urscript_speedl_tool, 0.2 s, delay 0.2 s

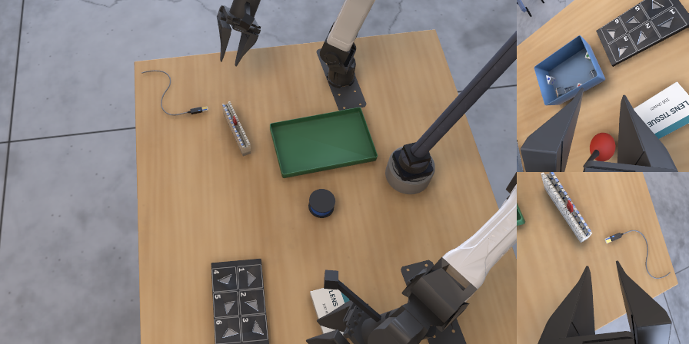R -87 1049 879, -38 78 -50, -90 -43 3, 33. L 81 1030 258, -65 75 -7, 43 44 79, 48. Camera 1169, -2 87 49, 100 2 0

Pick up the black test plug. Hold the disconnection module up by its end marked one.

speedl(in_tool([0.005, 0.021, 0.035, 0.19, -0.05, -0.61]), a=5) # right
rq_move(145) # right
speedl(in_tool([0.080, 0.068, 0.022, -0.18, 0.11, 0.66]), a=5) # left
rq_move(92) # left
